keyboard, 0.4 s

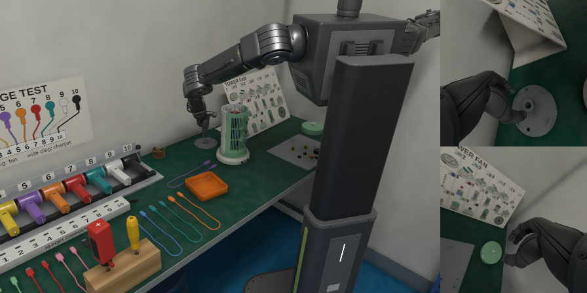R 495 470 1541, 1 100 -3, -37 3 93, 28, tips 13 19 104, 20 59 105, 5 60 105, -8 34 55, -19 34 49. L -54 719 1465, 1 100 -1, -20 -1 -98, 27, tips 13 -12 105, 13 -67 106, 5 -37 62, -8 -34 56, -18 -33 50. Base. Camera 1582, 1 48 88, 100 -2 0

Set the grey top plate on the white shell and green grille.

-
